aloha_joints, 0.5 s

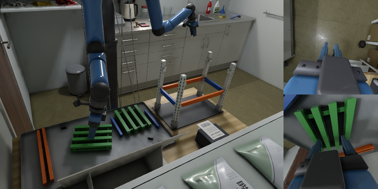R joints 31 19 68 -14 -89 -83, 448 -499 67, -15 -19 -97, 79 -61 0, 68. L joints 77 11 109 1 -98 -5, 192 690 244, 10 38 -92, 95 -31 -2, 22. Torso joints 845. Base. Camera 1064 -825 730, -57 60 -56, 70 71 5
[1.346, 0.200, 1.903, 0.014, -1.704, -0.095, 0.23, 0.541, 0.329, 1.189, -0.243, -1.546, -1.445, 0.72, 0.845, 0.000, 0.000, 0.000]

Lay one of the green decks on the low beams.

[1.346, 0.200, 1.903, 0.014, -1.705, -0.095, 0.23, 0.540, 0.342, 1.119, -0.243, -1.491, -1.431, 0.72, 0.845, 0.000, 0.000, 0.000]
